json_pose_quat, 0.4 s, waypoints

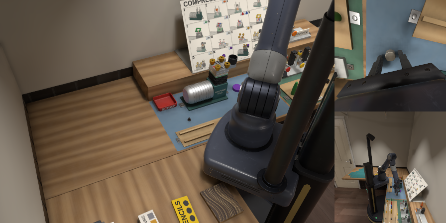R 101 -352 26, 0 0 -100, 17 98 0, 45. Base. Camera -31 794 964, 32 -63 -71, -89 -46 1
{"arm": {"position": [0.101, -0.352, 0.026], "rotation": [0.001, 0.087, 0.996, -0.001], "gripper": 0.045}, "base": [0.000, 0.000, 0.000]}

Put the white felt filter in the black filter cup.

{"arm": {"position": [0.102, -0.351, 0.026], "rotation": [0.001, 0.087, 0.996, -0.002], "gripper": 0.043}}
